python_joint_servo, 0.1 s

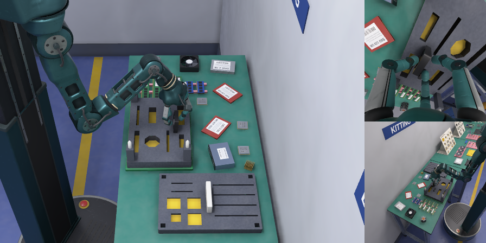R joints -49 4 121 -17 -88 -158, 341 249 96, 0 0 -100, -93 -38 0, 34, tips 0 -25 152, 21 12 153, -23 13 152. Torso joints 731. Base. Camera 808 -923 1351, -24 66 -71, 93 36 1
arm.servo_j([-0.850, 0.071, 2.103, -0.293, -1.530, -2.764])
arm.gripper.move(0.034)
arm.move_thumb(0.000, -0.025, 0.152)
arm.move_index(0.021, 0.012, 0.153)
arm.move_middle(-0.023, 0.013, 0.152)
torso.move(0.731)
base.move(0.000, 0.000, 0.000)

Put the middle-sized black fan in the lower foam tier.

arm.servo_j([-0.849, 0.076, 2.105, -0.291, -1.538, -2.767])
arm.gripper.move(0.025)
arm.move_thumb(0.000, -0.020, 0.152)
arm.move_index(0.016, 0.009, 0.152)
arm.move_middle(-0.019, 0.011, 0.152)
base.move(0.000, 0.000, 0.001)
